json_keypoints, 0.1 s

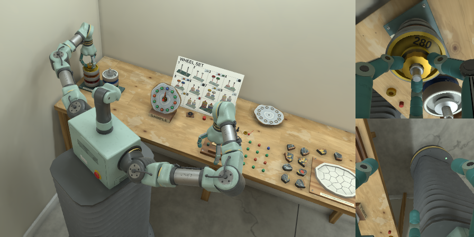R 352 -331 312, 0 0 -100, -99 17 0, 110, tips 0 -63 147, 54 31 147, -54 31 147. L 400 689 168, 0 0 -100, 91 42 0, 34, tips 0 28 146, 18 -14 145, -23 -9 146. Base. Camera -492 -802 1409, 55 45 -70, 70 -71 10
{"right": {"points": [352.6, -331.8, 431.8, 416.3, -342.2, 311.7, 288.5, -320.2, 311.9], "thumb": [0.0, -63.1, 146.8], "index": [54.4, 31.4, 146.7], "middle": [-54.3, 31.1, 146.7]}, "left": {"points": [399.7, 689.3, 288.2, 424.1, 700.2, 168.2, 375.3, 677.5, 168.3], "thumb": [0.0, 27.5, 145.8], "index": [17.6, -14.3, 144.9], "middle": [-22.7, -9.2, 146.0]}, "base": [0.0, 0.0, 0.000]}

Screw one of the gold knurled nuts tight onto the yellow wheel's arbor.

{"right": {"points": [352.6, -332.3, 431.7, 416.5, -342.5, 311.5, 288.4, -320.5, 311.8], "thumb": [0.0, -64.1, 146.8], "index": [55.1, 31.8, 146.6], "middle": [-54.6, 31.8, 146.6]}, "left": {"points": [400.6, 689.3, 288.1, 417.0, 699.1, 168.1, 383.7, 678.5, 168.2], "thumb": [0.0, 8.6, 137.8], "index": [0.6, 3.7, 132.9], "middle": [4.4, -0.6, 132.1]}, "base": [0.0, -0.1, 0.000]}
